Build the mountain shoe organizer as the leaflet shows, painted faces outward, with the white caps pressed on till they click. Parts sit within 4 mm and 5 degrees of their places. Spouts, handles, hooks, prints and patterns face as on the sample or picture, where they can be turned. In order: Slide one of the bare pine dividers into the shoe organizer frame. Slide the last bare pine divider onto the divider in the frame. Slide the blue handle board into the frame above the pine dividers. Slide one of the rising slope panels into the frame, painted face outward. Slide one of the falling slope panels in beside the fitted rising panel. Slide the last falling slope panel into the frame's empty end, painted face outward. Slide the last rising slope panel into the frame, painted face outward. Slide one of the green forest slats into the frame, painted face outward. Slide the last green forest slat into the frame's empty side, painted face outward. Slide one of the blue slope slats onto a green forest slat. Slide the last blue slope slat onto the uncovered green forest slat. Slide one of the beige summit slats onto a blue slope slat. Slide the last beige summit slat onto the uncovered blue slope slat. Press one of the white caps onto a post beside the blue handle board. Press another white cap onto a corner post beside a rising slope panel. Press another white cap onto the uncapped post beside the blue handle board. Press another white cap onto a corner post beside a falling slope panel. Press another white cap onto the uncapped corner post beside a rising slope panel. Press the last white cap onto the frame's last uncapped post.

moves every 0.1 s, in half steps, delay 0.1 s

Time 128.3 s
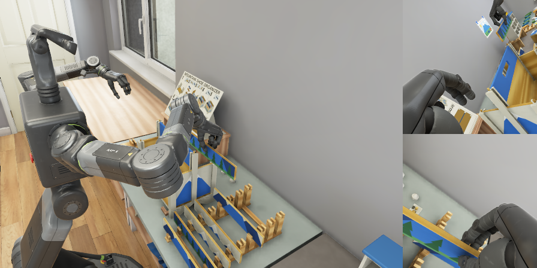C529 R508632471501600501585498553004t515537624i524555625m506556625r491540559l480538554e479589378 L404628586544587477424550541060t515491624i524416625m506416625r490460566l479461560e298613577

R410536570
R413540569
R411544568503498499500e530480599
R412544566e523478609
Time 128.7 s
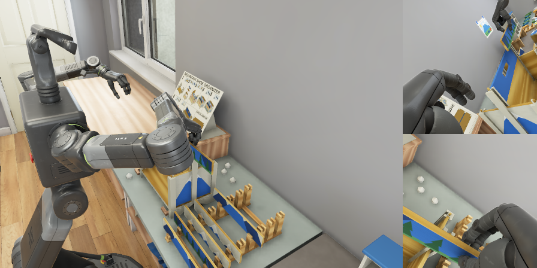C529 R490638484501600501585498553004t515537624i524555625m506556625r491540559l480538554e485584393 L404628586544587477424550541060t515491624i524416625m506416625r490460566l479461560e298613577

R410542565e519482621
R412542566
R412542566
R413542565
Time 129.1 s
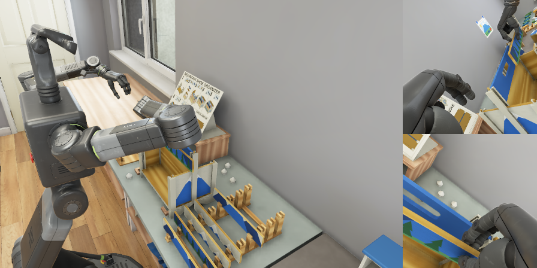C529 R473647498502600502584497554004t515537624i524555625m506556625r491540559l480538554e489580416 L404629587544587477424550541060t515491624i524416625m506416625r490460566l479461560e298613577

R418542560503500499500
R430540551e483518615
R451534536e482516585
R470526519e487512553
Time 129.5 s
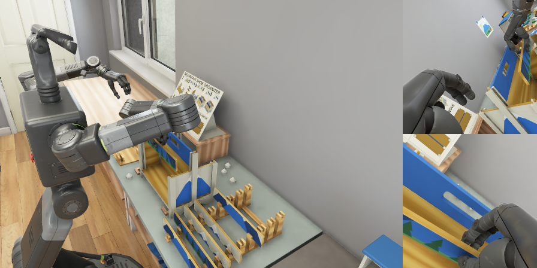C529 R457655510502600503584496554004t515537624i524555625m506556625r491540559l480538554e488584441 L404629587544587477424550541060t515491624i524416625m506416625r490460566l479461560e298613577

R487514506
hold
hold
hold
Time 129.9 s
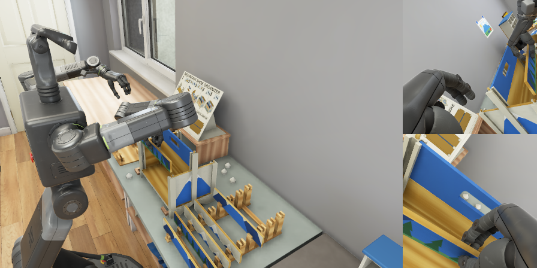C529 R452659513502600503584496554004t515537624i524555625m506556625r491540559l480538554e486585448 L404628587544587477424550541060t515491624i524416625m506416625r490460566l479461560e298613577

hold
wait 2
R502498497
hold
hold
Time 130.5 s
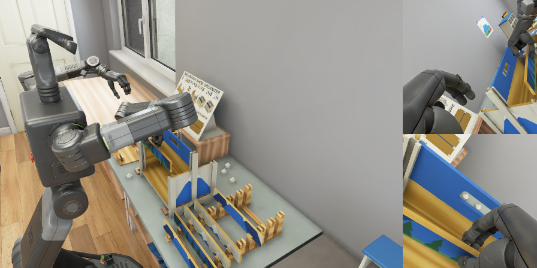C529 R452659513502600503584496554004t515537624i524555625m506556625r491540559l480538554e486585448 L404629587544587477424550541060t515491624i524416625m506416625r490460566l479461560e298613577

hold
R502504501497504501500
R503510502496508502500
R503514502
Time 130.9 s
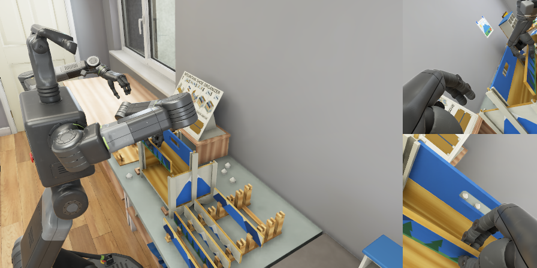C529 R453659513502600502585497553004t515537624i524555625m506556625r491540559l480538554e486585448 L404628586544587477424550541060t515491624i524416625m506416625r490460566l479461560e298613577

R503516499
R501518498
R499520497
R501524498
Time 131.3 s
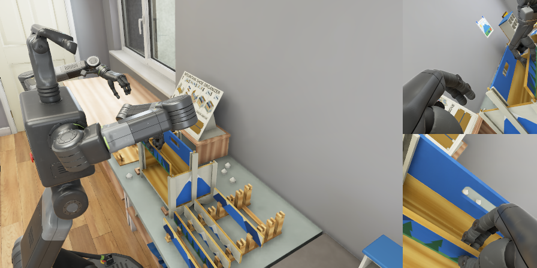C529 R453663513501600502586498551004t515537624i524555625m506556625r491540559l480538554e486588449 L404629587544587477424550541060t515491624i524416625m506416625r490460566l479461560e298613577

R501528498
R501520498
hold
hold
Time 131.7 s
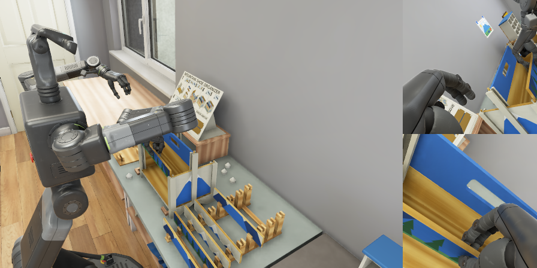C529 R453667513501600502586498551004t514537624i524555625m506556625r491540559l480538554e486591451 L404628586544587477424550541060t515491624i524416625m506416625r490460566l479461560e298613577

hold
R500498500498500499500
R500498500497500498500
R499496502495500497500
R497496501495500497500
R499496502495500497500
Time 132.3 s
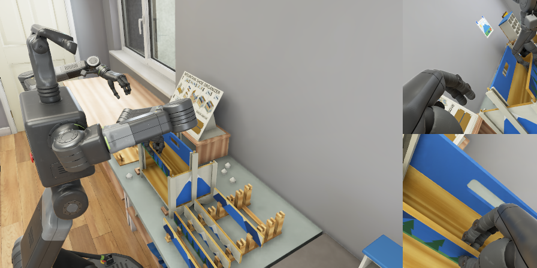C529 R453667513502600500586498551004t514537624i524555625m506556625r491540559l480538554e486591452 L404629587544587477424550541060t515491624i524416625m506416625r490460566l479461560e298613577

R500498500495500497500
R500498500
hold
hold
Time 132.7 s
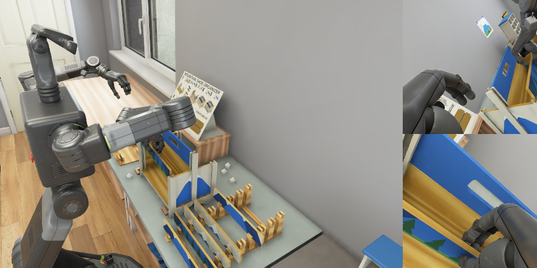C529 R453667513504600497586498551004t514537624i524555625m506556625r491540559l480538554e485590454 L404629587544587477424550541060t515491624i524416625m506416625r490460566l479461560e298613577

hold
R500498500498500496500
R500498500496500495500
R498498499493500496500
R500498500495500497500
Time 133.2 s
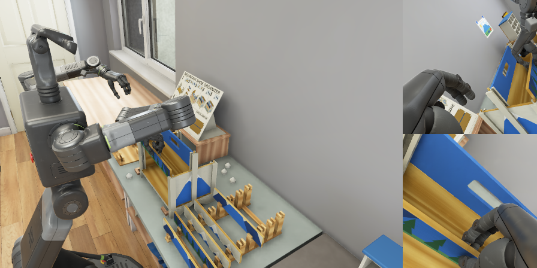C529 R453667513506600495586497551004t514536624i524555625m506556625r491540559l480538554e484590455 L404628586544587477424550541060t515491624i524416625m506416625r490460566l479461560e298613577

R500498500495500497500e493490512
hold
hold
hold
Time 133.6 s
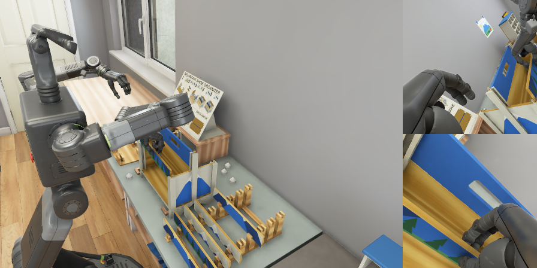C529 R453667513508599492586497551004t514536624i524555625m506556625r491540559l480538554e483589457 L404628587544587477424550541060t515491624i524416625m506416625r490460566l479461560e298613577

R500498500498500499500
R500498500497500498500
R500498500495500497500
R500498500495500497500
R500498500495500497500
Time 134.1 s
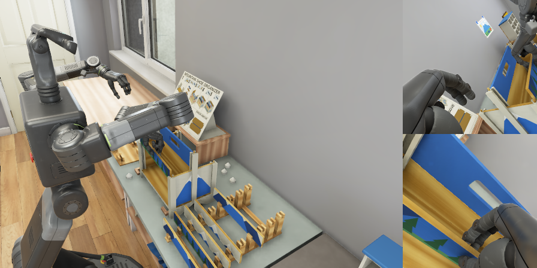C529 R453667513509599490586498551004t514536624i524555625m506556625r491540559l480538554e483589458 L404628587544587477424550541060t515491624i524416625m506416625r490460566l479461560e298613577

hold
hold
R498490499
R498480499
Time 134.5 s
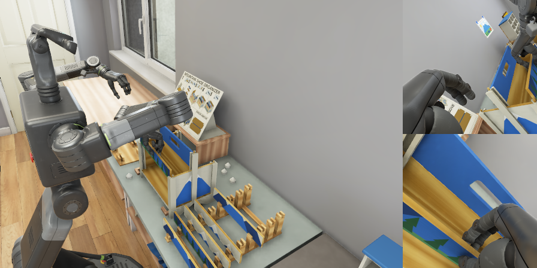C529 R453667514510599488586498551004t514536624i524555625m506556625r491540559l480538554e482588459 L404629587544587477424550541060t515491624i524416625m506416625r490460566l479461560e298613577

R500470500
R501466498
R502466497
R502472497
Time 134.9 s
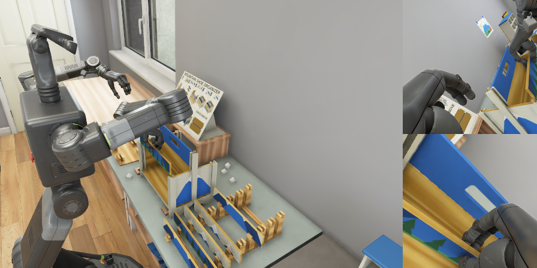C529 R453662514510599488586497551004t514536624i524555625m506556624r491540559l480538554e482586458 L404629587544587477424550541060t515491624i524416625m506416625r490460566l479461560e298613577

R502482497
hold
R501498498498500499500
hold
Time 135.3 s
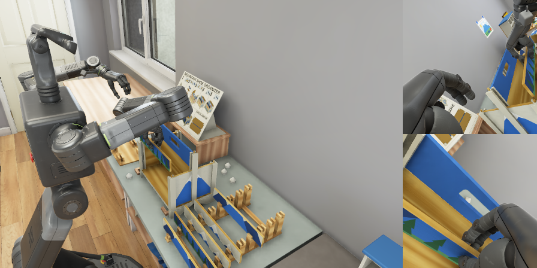C529 R453659514510599488586497551004t514536624i524555625m506556624r491540559l480538554e482584457 L404628587544587477424550541060t515491624i524416625m506416625r490460566l479461560e298613577

hold
R500504496504500500500
R501510494509500501500
R501514494
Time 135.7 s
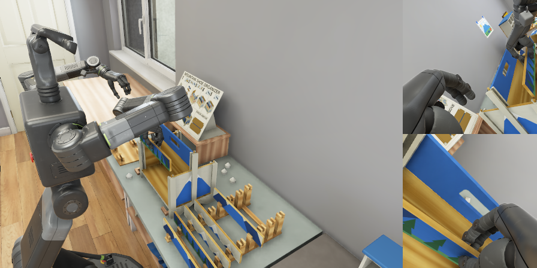C529 R453659514510599488586497551004t514536624i524555625m506556624r491540559l480538554e482584457 L404629587544587477424550541060t515491624i524416625m506416625r490460566l479461560e298613577

R502516497e499506506
R501516498
R501520498
R501524498
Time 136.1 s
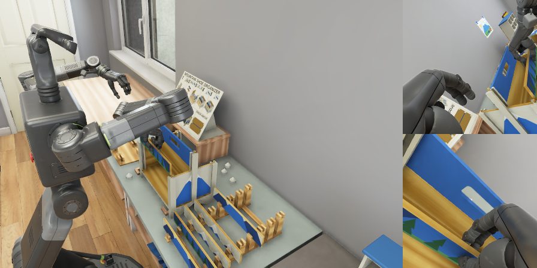C529 R453662513510599491586496551004t514536624i524555625m506556624r491540559l480538554e482585457 L404628586544587477424550541060t515491624i524416625m506416625r490460566l479461560e298612577

R501528498
R501520498
hold
hold
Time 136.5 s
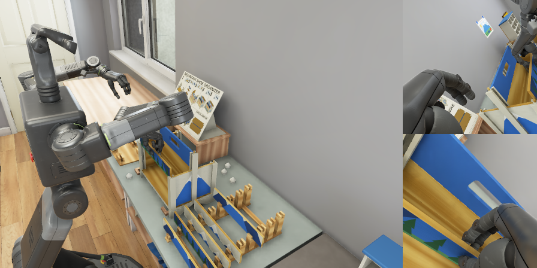C529 R453667513510599491586496551004t514536624i524555625m506556624r491540559l480538554e482589458 L404629587544587477424550541060t515491624i524416625m506416625r490460566l479461560e298613577

hold
R499508497
R499522497
R501542498
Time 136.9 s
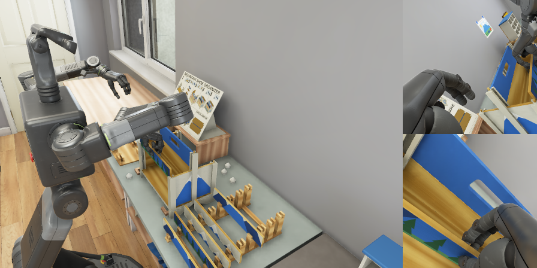C529 R453669513510599491586496551004t514536624i524555625m506556624r491540559l480538554e482589459 L404628587544587477424550541060t515491624i524416625m506416625r490460566l479461560e298613577

R500556500502500501500e495536520
R501568498e494542522
R501568498e498560515
R499570497e503578507 Le500502500
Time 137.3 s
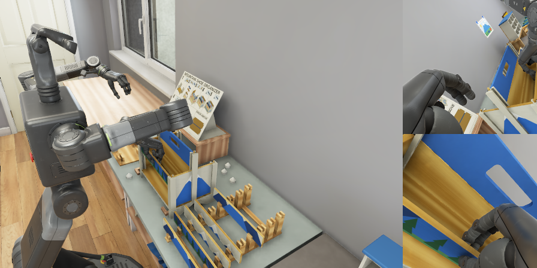C529 R453680513510599491586496550004t514536624i524555625m506556624r491540559l480538554e482596461 L404628587544587477424550541060t515491624i524416625m506416625r490460566l479461560e298613577

R498570499e507590497
R499574497500500500500e503590495
R501576498e497594493
R498592496l500500501e496594491 L504502500
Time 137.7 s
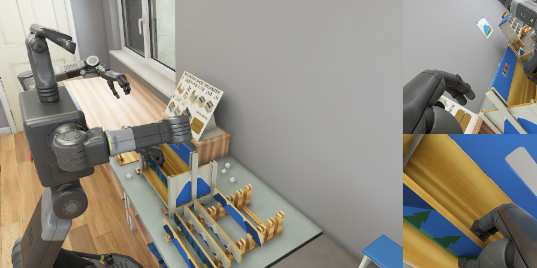C529 R454688514512599493586493550004t514534624i523552624m506554623r490542554l479538554e483609461 L403628586544587477424550541060t515491624i524416625m506416625r490460566l479461560e298612577

R507502504500500500500 L507500504
hold
hold
hold
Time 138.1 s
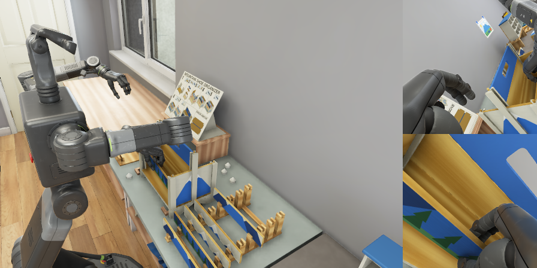C529 R454688514512599491586494551004t514534624i523552624m506554623r491541557l479538555e484610461 L404628587544587477424550541060t515491624i524416625m506416625r490460566l479461560e298613577

hold
R504500498
R502500497 L503498499
R502498497t503518494
Rt501509498i499497499m500498499r500500501
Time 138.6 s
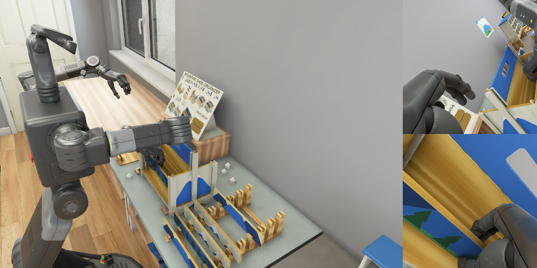C529 R454688515512599492586494551004t514534624i523552625m506554623r491541557l479538555e484610461 L403628587544587477424550541060t515491624i524416625m506416625r490460566l479461560e298612577

Rt500499500i500500499m500500499r500501500
Rt500499500i500501500m500501500r500501500
Rt500498500i500501500m500502500r500499500
Ri500502500m500502500r500499500
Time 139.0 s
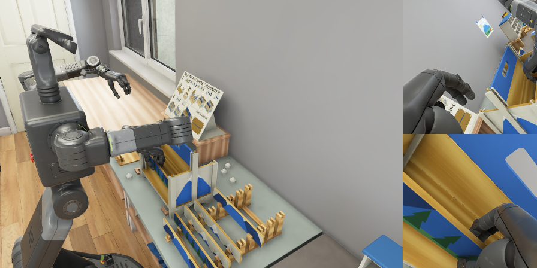C529 R454688514512599492586494550008t514532625i523554625m506555623r491542557l479538555e484610461 L404628587544587477424550541060t515491624i524416625m506416625r490460566l479461560e298612577

Rt500497500i500503500m500503500
Rt500492500i500512501m500510501r500500503l500500501
Rt501491500i500514501m500513502r500499504l500500503
Rt501495499
